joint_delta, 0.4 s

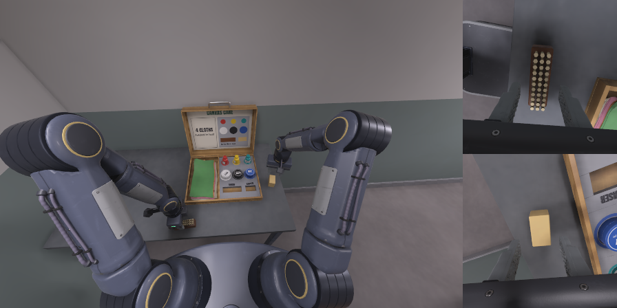R joints 0 43 -10 95 -20 42 22, 499 -256 97, 0 0 -100, 25 97 0, 50. L joints -10 33 -15 139 -55 15 -32, 289 204 74, 0 0 -100, 100 9 0, 49. Torso joints 569. Base. Head -3 49. Camera 51 -4 780, 66 -3 -75, -5 -100 0

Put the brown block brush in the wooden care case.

L425597397489445398573497 E501500
